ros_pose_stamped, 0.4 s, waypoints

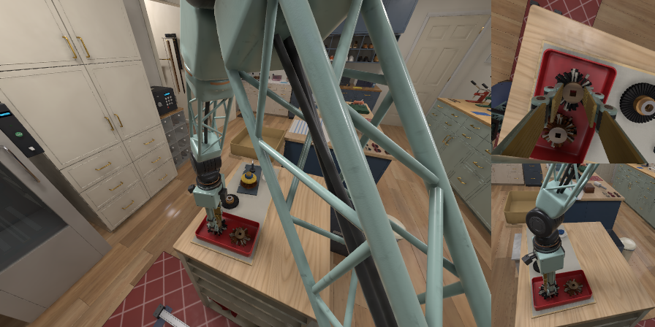R 425 532 69, -1 -1 -100, 98 18 -1, 42. Camera 62 244 719, 75 30 -59, 37 -93 0
pose: {position: {x: 0.4254, y: 0.5318, z: 0.0690}, orientation: {x: -0.639, y: -0.769, z: 0.004, w: 0.000}}
gripper: {position: 0.0423}

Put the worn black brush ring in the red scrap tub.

pose: {position: {x: 0.4249, y: 0.5312, z: 0.0549}, orientation: {x: -0.640, y: -0.769, z: -0.001, w: -0.002}}
gripper: {position: 0.0556}
